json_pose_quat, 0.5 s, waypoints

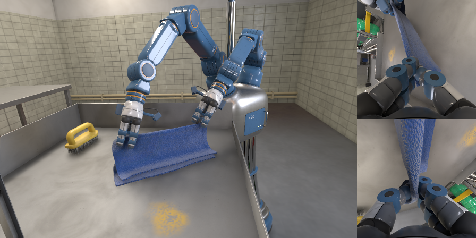R 257 -781 1021, 25 -46 -85, 87 -29 41, 0, tips 0 -13 116, 16 7 119, -17 7 119. L 312 -533 1038, 9 -75 -66, -60 48 -64, 0, tips 0 3 115, 17 -5 118, -20 -10 120. Camera 812 -989 1275, -77 56 -32, 60 80 -4
{"right": {"position": [0.257, -0.781, 1.021], "rotation": [0.268, 0.802, 0.534, -0.023], "gripper": 0.000, "thumb": [0.000, -0.013, 0.116], "index": [0.016, 0.007, 0.119], "middle": [-0.017, 0.007, 0.119]}, "left": {"position": [0.312, -0.533, 1.038], "rotation": [0.093, 0.309, -0.856, 0.405], "gripper": 0.000, "thumb": [0.000, 0.003, 0.115], "index": [0.017, -0.005, 0.118], "middle": [-0.020, -0.010, 0.120]}}

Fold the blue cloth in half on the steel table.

{"right": {"position": [0.226, -0.770, 0.967], "rotation": [0.269, 0.802, 0.533, -0.023], "thumb": [0.000, -0.003, 0.110], "index": [0.015, 0.000, 0.115], "middle": [-0.016, 0.001, 0.116]}, "left": {"position": [0.251, -0.515, 0.971], "rotation": [0.162, 0.349, -0.856, 0.345], "thumb": [0.000, -0.005, 0.110], "index": [0.015, 0.002, 0.114], "middle": [-0.015, 0.003, 0.115]}}
